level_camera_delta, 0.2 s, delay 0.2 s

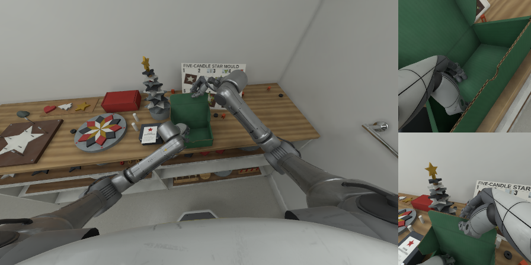R -30 422 547, -65 76 -1, -19 -14 97, 2, tips 18 44 132, 25 62 134, 7 63 134, -11 63 131. L -90 673 454, 0 100 1, -29 1 -96, 60, tips 13 -15 134, 25 -90 135, 7 -92 135, -11 -94 131. Base. Head -4 53. Camera 692, 0 80 59, 100 0 0

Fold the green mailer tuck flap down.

R500500501500500500498t502522490i498486494m499493497r500498500 L498510498499500500506t499505501i501497500m500499500r500500500 E501500
